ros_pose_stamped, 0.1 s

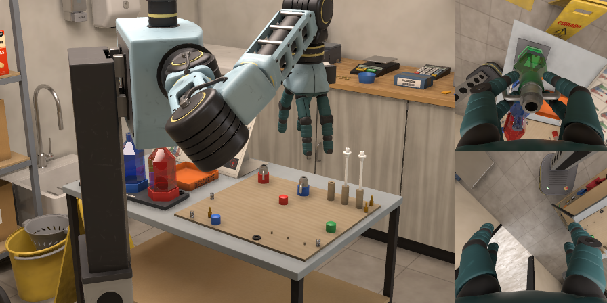R 241 -339 485, 0 0 -100, 0 100 0, 112, tips 19 -66 131, 19 66 131, -19 66 131, -19 -66 131. L -63 743 219, 0 0 -100, 56 83 0, 35, tips 18 26 131, 19 -26 131, -19 -26 131, -19 27 131. Base. Camera -156 -1362 839, 23 92 -33, 97 -25 -1
right_pose: {position: {x: 0.2410, y: -0.3387, z: 0.4849}, orientation: {x: 0.000, y: -1.000, z: 0.000, w: 0.001}}
right_gripper: {position: 0.1117}
right_thumb: {thumb_x: 0.0186, thumb_y: -0.0659, thumb_z: 0.1311}
right_index: {index_x: 0.0186, index_y: 0.0657, index_z: 0.1312}
right_middle: {middle_x: -0.0186, middle_y: 0.0657, middle_z: 0.1312}
right_ring: {ring_x: -0.0186, ring_y: -0.0657, ring_z: 0.1312}
left_pose: {position: {x: -0.0629, y: 0.7434, z: 0.2186}, orientation: {x: 0.291, y: 0.957, z: -0.002, w: 0.002}}
left_gripper: {position: 0.0354}
left_thumb: {thumb_x: 0.0184, thumb_y: 0.0257, thumb_z: 0.1306}
left_index: {index_x: 0.0186, index_y: -0.0259, index_z: 0.1310}
left_middle: {middle_x: -0.0186, middle_y: -0.0263, middle_z: 0.1306}
left_ring: {ring_x: -0.0186, ring_y: 0.0266, ring_z: 0.1306}
base: {forward: 0.0000, left: 0.0000, turn_left: 0.000}

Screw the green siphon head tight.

right_pose: {position: {x: 0.2409, y: -0.3387, z: 0.4849}, orientation: {x: 0.000, y: -1.000, z: 0.001, w: 0.000}}
left_gripper: {position: 0.0263}
left_thumb: {thumb_x: 0.0184, thumb_y: 0.0218, thumb_z: 0.1306}
left_index: {index_x: 0.0186, index_y: -0.0210, index_z: 0.1310}
left_middle: {middle_x: -0.0186, middle_y: -0.0224, middle_z: 0.1306}
left_ring: {ring_x: -0.0186, ring_y: 0.0227, ring_z: 0.1306}
base: {forward: 0.0001, left: 0.0002, turn_left: 0.000}
